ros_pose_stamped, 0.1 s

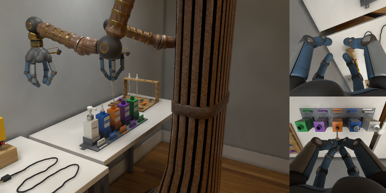R 395 55 331, 0 0 -100, 70 71 0, 10, tips 0 -15 179, 14 0 179, 0 14 179, -16 0 179. L 614 364 340, 0 -1 -100, -91 -43 0, 50, tips 0 35 178, 34 0 179, 0 -35 179, -35 0 179. Base. Camera -548 1271 698, 49 -82 -30, -86 -52 0
right_pose: {position: {x: 0.3953, y: 0.0550, z: 0.3313}, orientation: {x: 0.381, y: 0.925, z: 0.001, w: 0.000}}
right_gripper: {position: 0.0096}
right_thumb: {thumb_x: 0.0000, thumb_y: -0.0148, thumb_z: 0.1785}
right_index: {index_x: 0.0138, index_y: -0.0001, index_z: 0.1792}
right_middle: {middle_x: -0.0001, middle_y: 0.0144, middle_z: 0.1785}
right_ring: {ring_x: -0.0159, ring_y: -0.0001, ring_z: 0.1790}
left_pose: {position: {x: 0.6143, y: 0.3637, z: 0.3399}, orientation: {x: 0.844, y: -0.536, z: 0.002, w: 0.002}}
left_gripper: {position: 0.0499}
left_thumb: {thumb_x: 0.0000, thumb_y: 0.0350, thumb_z: 0.1785}
left_index: {index_x: 0.0345, index_y: 0.0000, index_z: 0.1786}
left_middle: {middle_x: 0.0000, middle_y: -0.0345, middle_z: 0.1787}
left_ring: {ring_x: -0.0346, ring_y: 0.0001, ring_z: 0.1786}
base: {forward: 0.0000, left: 0.0000, turn_left: 0.000}

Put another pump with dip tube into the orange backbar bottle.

right_pose: {position: {x: 0.3952, y: 0.0548, z: 0.3296}, orientation: {x: 0.381, y: 0.925, z: 0.003, w: -0.001}}
right_gripper: {position: 0.0000}
right_thumb: {thumb_x: 0.0000, thumb_y: -0.0040, thumb_z: 0.1725}
right_index: {index_x: -0.0042, index_y: 0.0000, index_z: 0.1687}
right_middle: {middle_x: -0.0001, middle_y: -0.0020, middle_z: 0.1687}
right_ring: {ring_x: 0.0030, ring_y: -0.0001, ring_z: 0.1680}
left_pose: {position: {x: 0.6144, y: 0.3637, z: 0.3397}, orientation: {x: 0.844, y: -0.536, z: 0.001, w: 0.002}}
left_gripper: {position: 0.0507}
left_index: {index_x: 0.0346, index_y: 0.0000, index_z: 0.1784}
left_middle: {middle_x: 0.0000, middle_y: -0.0347, middle_z: 0.1784}
left_ring: {ring_x: -0.0347, ring_y: 0.0000, ring_z: 0.1784}
base: {forward: 0.0000, left: -0.0001, turn_left: 0.000}
